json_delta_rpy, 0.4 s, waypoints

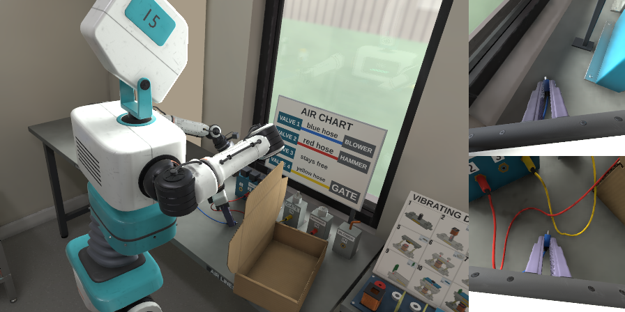R 417 -20 817, 33 -17 -93, -47 -88 0, 13. L 686 209 818, 43 -48 -77, -74 -67 0, 13. Base. Camera -304 -831 1669, 58 67 -47, 78 -63 8

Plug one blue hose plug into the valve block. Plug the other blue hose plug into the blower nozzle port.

{"right": {"position": {"x": -0.4, "y": -1.1, "z": 144.5}, "grip": 0.00}, "left": {"position": {"x": -29.4, "y": 30.9, "z": 107.4}, "rotation": {"roll": 0.6, "pitch": 0.5, "yaw": 11.9}, "grip": 0.00}, "base": {"forward": 0.2, "left": 0.0, "turn_left": 0.0}}
